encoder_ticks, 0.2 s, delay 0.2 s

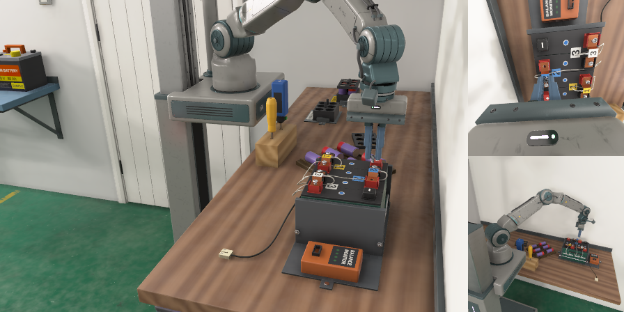R joints 30 58 -27 61 24 66 34, 546 -454 189, 0 -1 -100, -100 -1 0, 9. Torso joints 597. Base. Camera 616 -1373 583, -35 85 -40, 93 36 -6
2387,2705,1738,2745,2327,2797,2435,9,597,0,0,2048

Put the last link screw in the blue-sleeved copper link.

2408,2739,1744,2707,2331,2795,2431,0,597,0,0,2048
